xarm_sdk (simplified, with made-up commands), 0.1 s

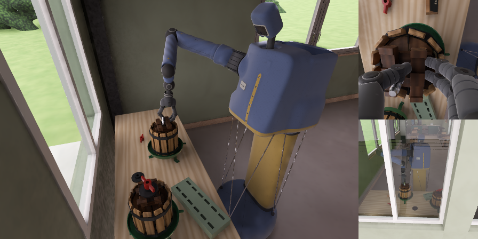R 572 -325 309, 11 -1 -99, -99 11 -11, 24, tips 0 -24 176, 15 22 178, -15 22 178. Base. Camera 890 893 1095, -27 -80 -54, -94 34 -4
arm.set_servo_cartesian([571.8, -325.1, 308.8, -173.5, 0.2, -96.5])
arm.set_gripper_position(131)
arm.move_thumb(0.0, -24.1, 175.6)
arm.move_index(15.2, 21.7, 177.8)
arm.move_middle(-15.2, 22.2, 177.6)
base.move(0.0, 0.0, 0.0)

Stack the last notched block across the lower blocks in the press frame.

arm.set_servo_cartesian([569.5, -325.0, 306.3, -173.5, 0.4, -96.5])
arm.set_gripper_position(50)
arm.move_thumb(0.0, 2.4, 164.2)
arm.move_index(15.2, -0.3, 169.0)
arm.move_middle(-15.2, 0.2, 168.7)
base.move(0.0, 0.1, 0.0)
